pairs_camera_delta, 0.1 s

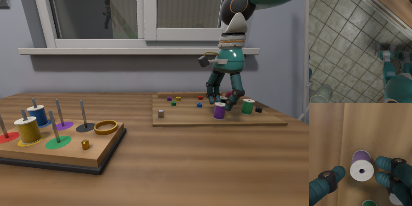R 198 -3 403, 1 94 35, -21 -34 92, 39, tips 0 -29 145, 12 28 146, -12 27 147. L -467 -241 -171, 0 94 34, 83 -19 53, 126, tips 0 75 145, 12 -74 147, -12 -74 147. Base. Head -34 20. Camera 196, 0 -94 -34

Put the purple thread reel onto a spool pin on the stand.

R: position x=-1 y=+9 z=+3 rotation rx=+0.0 ry=-0.1 rz=+0.1 grip=-1 thumb thumb_x=+0 thumb_y=+1 thumb_z=+0 index index_x=+0 index_y=-1 index_z=+0 middle middle_x=+0 middle_y=+0 middle_z=+0 | L: position x=+0 y=+0 z=+0 | base forward=+0 left=+0 turn_left=+0.0 | head pan=+0.1 tilt=+0.0
